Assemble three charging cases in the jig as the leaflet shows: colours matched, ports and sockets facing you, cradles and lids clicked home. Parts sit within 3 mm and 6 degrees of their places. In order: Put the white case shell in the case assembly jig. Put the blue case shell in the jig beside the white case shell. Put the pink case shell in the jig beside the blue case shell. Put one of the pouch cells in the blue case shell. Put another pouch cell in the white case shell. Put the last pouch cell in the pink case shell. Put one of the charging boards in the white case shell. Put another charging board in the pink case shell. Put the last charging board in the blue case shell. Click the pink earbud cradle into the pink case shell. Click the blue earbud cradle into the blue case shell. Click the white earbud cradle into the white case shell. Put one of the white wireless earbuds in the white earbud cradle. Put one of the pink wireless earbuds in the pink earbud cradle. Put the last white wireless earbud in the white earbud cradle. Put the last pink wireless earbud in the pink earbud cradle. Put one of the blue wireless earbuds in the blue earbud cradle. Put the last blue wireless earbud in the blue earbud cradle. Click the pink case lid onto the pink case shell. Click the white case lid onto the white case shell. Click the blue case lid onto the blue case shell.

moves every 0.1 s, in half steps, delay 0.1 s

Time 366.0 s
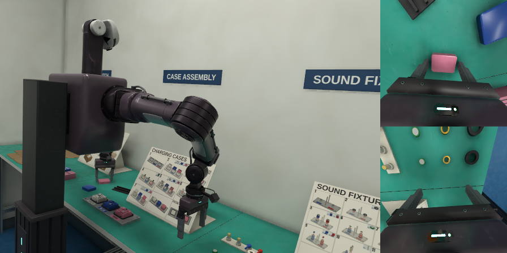C506 R507619473500600500436500423110e499513409 L380635627500600500410500456074e328516604

hold
hold
L499498498500500500481
hold
hold
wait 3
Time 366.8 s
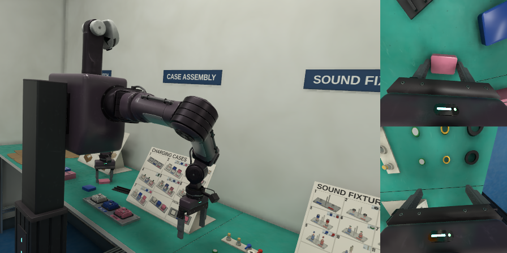C506 R507619473500600500436500423110e499513409 L380636627500600500410500456062e329517604

hold
L500498500500500500492
hold
hold
L499500498
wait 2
L499488498
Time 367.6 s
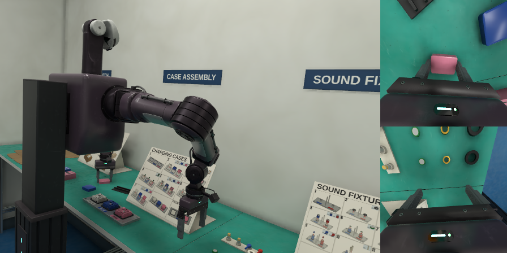C506 R507619473500600500436500423110e499513409 L380636627500600500410500456061e329517604

L497476497
L502456493500502500500
L507440483500506500500
L518434460500512500500
L528440435500518500500
